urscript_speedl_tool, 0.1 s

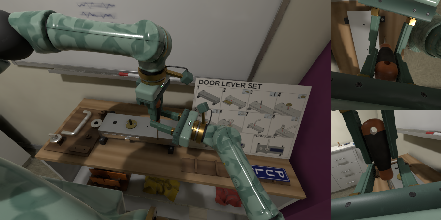R -22 361 338, -92 0 39, 39 -3 92, 44. L -24 330 336, 3 100 3, -39 3 -92, 32. Base. Camera 584, 1 69 72, 100 -1 0

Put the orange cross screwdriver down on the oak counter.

speedl(in_tool([0.000, -0.004, 0.008, 0.00, 0.00, 0.00]), a=5) # right
rq_move(247) # right
speedl(in_tool([0.000, 0.000, 0.000, 0.00, 0.00, 0.00]), a=5) # left
rq_move(255) # left
set_base([0.000, 0.000, 0.00])
